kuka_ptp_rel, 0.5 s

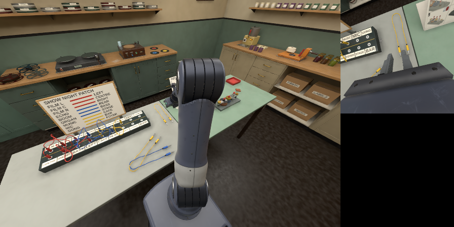R joints 30 27 97 33 31 -55, 533 -200 233, 56 0 -83, 0 -100 0, 25. Torso joints 584. Base. Head -31 45. Camera 10 110 762, 60 -37 -71, -52 -85 0

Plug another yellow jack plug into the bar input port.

PTP_REL {A1 -0.27, A2 2.68, A3 -5.96, A4 -4.62, A5 8.33, A6 4.70}
GRIP(28.7)
